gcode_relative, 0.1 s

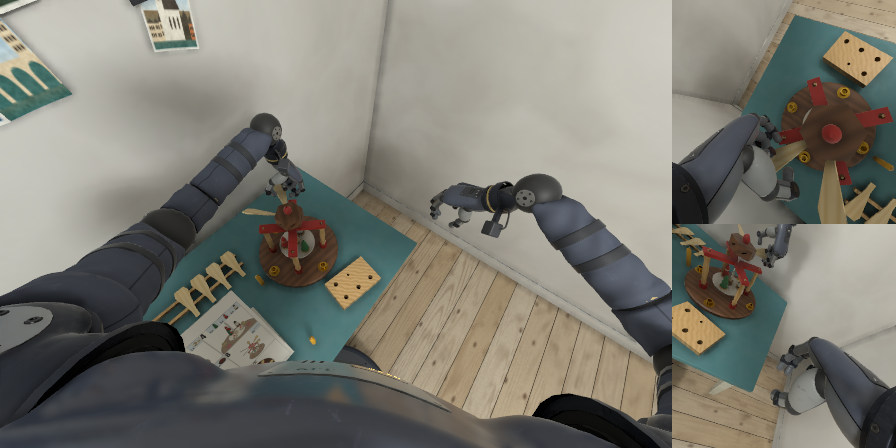R 520 -219 264, 5 -3 -100, 58 81 1, 30, tips 15 25 124, 24 69 125, 7 70 126, -9 40 65, -21 39 60. L 559 247 216, -33 40 -85, -47 71 52, 25, tips 17 -19 107, 16 -75 108, 6 -43 74, -10 -40 66, -21 -39 59. Base. Camera 118 11 817, 52 8 -85, 15 -99 0

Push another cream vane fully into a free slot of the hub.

T1 G91 G1 X0.0 Y0.0 Z0.0 A0.0 B0.0 C0.0 S29.5
T2 G91 G1 X0.8 Y-1.0 Z2.4 A0.0 B0.0 C0.0 S25.2
